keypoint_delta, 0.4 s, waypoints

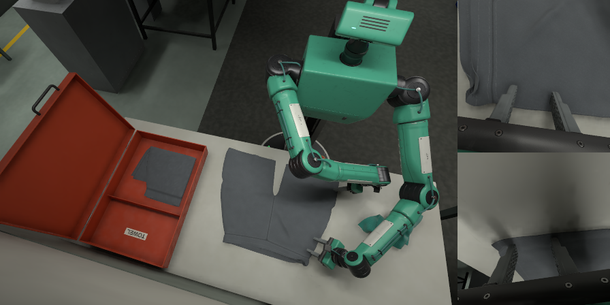R 494 1127 382, -51 85 13, -25 0 -97, 50. L 332 1126 96, -47 80 37, 61 -1 79, 50. Base. Camera 1944, -3 89 45, 100 4 0

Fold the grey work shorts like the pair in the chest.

R499502500498501491503501508 L501502501493500491503499505 B500500500
